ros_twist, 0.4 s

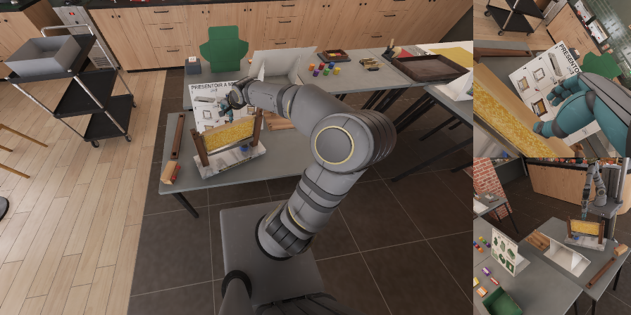R 517 108 307, 3 0 -100, 94 33 3, 39, tips 12 13 105, 18 65 105, 3 65 106. Base. Camera 9 148 771, 54 -8 -84, -15 -99 0

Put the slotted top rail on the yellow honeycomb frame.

twist: {linear: {x: -0.004, y: -0.003, z: 0.002}, angular: {x: 0.00, y: -0.01, z: 0.00}}
gripper: {position: 0.040}
thumb: {thumb_x: 0.000, thumb_y: 0.000, thumb_z: 0.000}
index: {index_x: 0.000, index_y: 0.000, index_z: 0.000}
middle: {middle_x: 0.000, middle_y: 0.000, middle_z: 0.000}
cmd_vel: {linear: {x: 0.018, y: 0.009}, angular: {z: 0.000}}
